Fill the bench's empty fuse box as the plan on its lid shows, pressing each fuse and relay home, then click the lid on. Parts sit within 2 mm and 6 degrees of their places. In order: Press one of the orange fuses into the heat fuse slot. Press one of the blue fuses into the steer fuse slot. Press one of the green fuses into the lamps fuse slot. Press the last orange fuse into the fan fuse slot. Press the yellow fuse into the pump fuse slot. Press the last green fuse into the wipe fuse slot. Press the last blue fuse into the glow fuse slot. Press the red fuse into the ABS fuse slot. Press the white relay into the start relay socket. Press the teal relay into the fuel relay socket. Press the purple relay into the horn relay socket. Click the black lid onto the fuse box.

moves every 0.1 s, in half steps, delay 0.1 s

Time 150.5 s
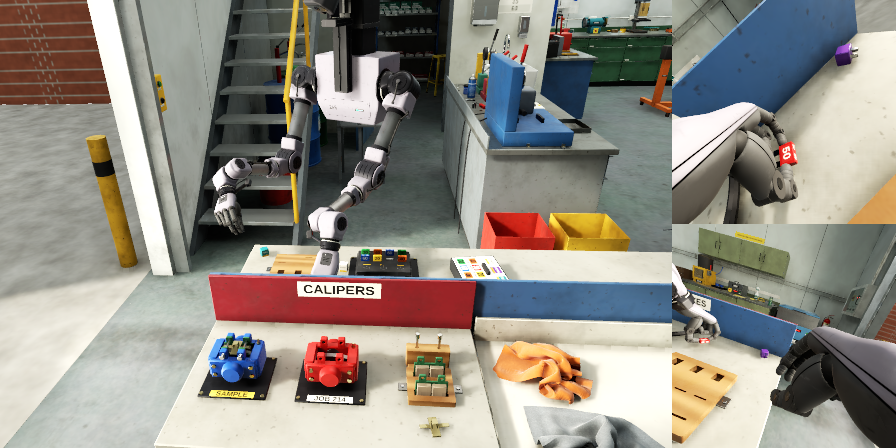C527 R413688617537585462490463408020t515529624i522564625m505564625r489540566l473538559e445662720 L482716563498600506530495595013t515474608i523435609m505456569r489460561l473462556e526655655

R562488483477472483500 L419454589561514519500m500500497l500499498
R562490483479472483500 L415454594563514520500
R562492483479472481500 L417454595564514518500m500500497r500499498l500499498
R556492483481474482500 L415454594566516519500
R549502482485482488500 L422458588559514518500
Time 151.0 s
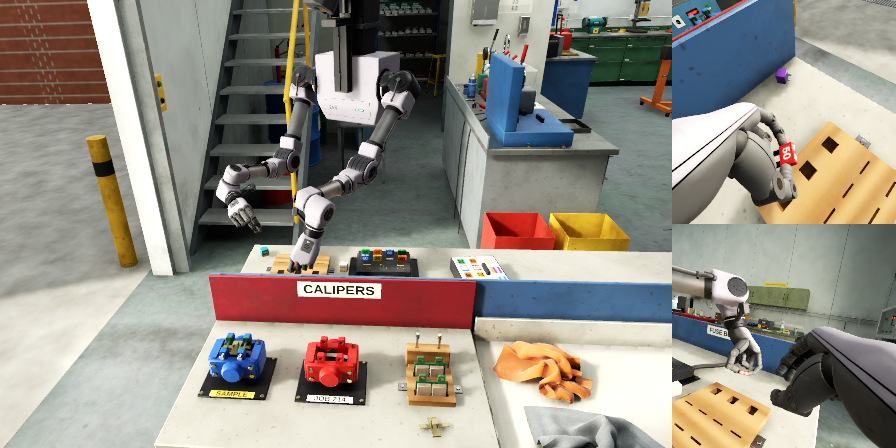C527 R430685612559569459506446416020t515529624i522564625m505564625r489540566l473538559e444660717 L462705587487584553543457579013t515474608i523435609m505456565r489460558l473461553e519648651

R546516481492488493500 L435466576552512515500m500499499r500499499l500499499
R546530479495494496500 L453476557539508510500
R538532478498498499500 L473486532523504507500
R530526484 L488494515m500499499r500499499
R519518490 L496498505504500501500
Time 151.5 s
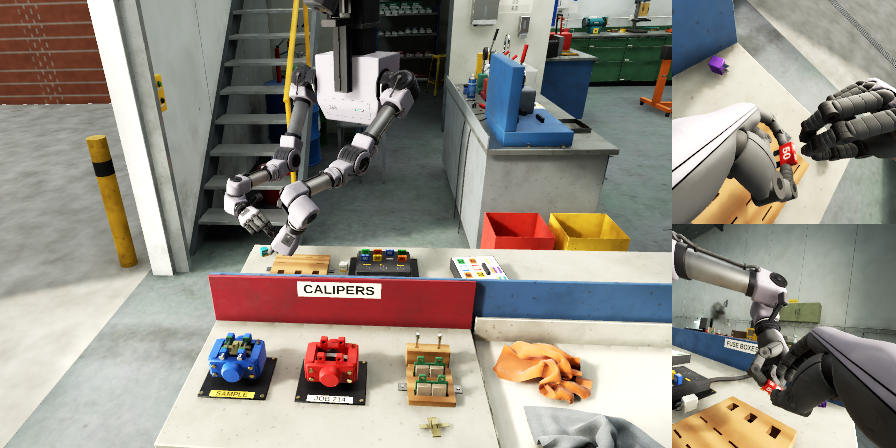C527 R442689607567562460510439421020t515529624i522564625m505564625r489540566l473538559e446658711 L447696604485556582556437554014t515474608i523435609m505455563r488458557l472460551e512638645

R508508497
L501500498
R500500500
hold
Rt500501500i500499500m500499500
